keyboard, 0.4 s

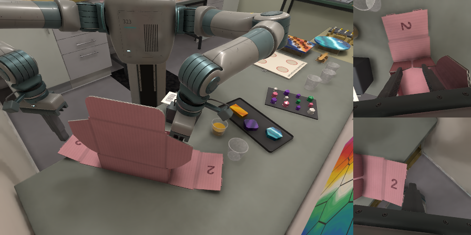R -360 530 455, 13 99 -3, -97 14 22, 0. L 16 469 372, -17 99 4, -22 0 -98, 59. Base. Camera 550, 3 68 73, 100 -5 0

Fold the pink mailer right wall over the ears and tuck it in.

R> d16 r2 s2 k1 l4 L> x2
